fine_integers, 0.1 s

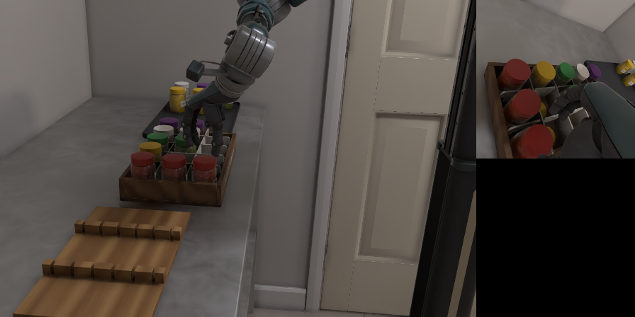R 444 79 112, 1 0 -100, 70 -71 1, 55, tips 15 11 124, 24 81 125, 6 81 125, -10 42 59, -22 41 52. Base. Camera 316 1021 446, 6 -93 -36, -100 -8 3
44429,7937,11161,29028,11939,132,5452,1455,1145,12425,2436,8083,12548,569,8112,12507,-1014,4159,5853,-2223,4051,5244,0,0,0

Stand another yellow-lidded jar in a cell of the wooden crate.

45144,3896,12623,29028,11943,109,5492,1460,1201,12425,2336,8183,12548,564,8092,12501,-1015,4059,6553,-2123,3951,5844,0,13,-1
